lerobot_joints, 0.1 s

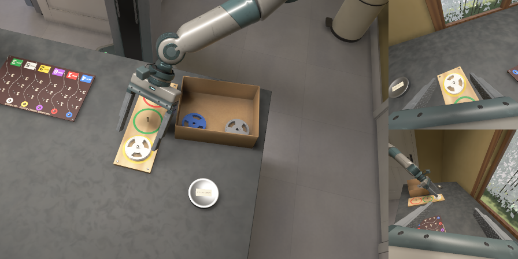R joints 62 19 -21 116 -103 88 0, 608 -5 1164, 33 84 -43, 94 -35 3, 128. L joints -38 109 25 127 -126 42 62, 603 417 938, 66 -8 -74, -12 -99 0, 104. Torso joints 631. Camera 947 667 1758, -46 -12 -88, -38 92 7
{"right_j1.pos": 61.7, "right_j2.pos": 19.1, "right_j3.pos": -20.7, "right_j4.pos": 115.9, "right_j5.pos": -103.1, "right_j6.pos": 87.7, "right_j7.pos": 0.0, "right_grip.pos": 100, "left_j1.pos": -37.6, "left_j2.pos": 108.5, "left_j3.pos": 24.6, "left_j4.pos": 126.9, "left_j5.pos": -125.9, "left_j6.pos": 42.0, "left_j7.pos": 62.3, "left_grip.pos": 81, "t1.pos": 631.2}

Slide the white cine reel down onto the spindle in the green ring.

{"right_j1.pos": 61.7, "right_j2.pos": 19.1, "right_j3.pos": -20.7, "right_j4.pos": 115.9, "right_j5.pos": -103.1, "right_j6.pos": 87.7, "right_j7.pos": 0.0, "right_grip.pos": 100, "left_j1.pos": -39.3, "left_j2.pos": 109.0, "left_j3.pos": 25.1, "left_j4.pos": 126.3, "left_j5.pos": -127.2, "left_j6.pos": 41.3, "left_j7.pos": 63.4, "left_grip.pos": 81, "t1.pos": 631.2}
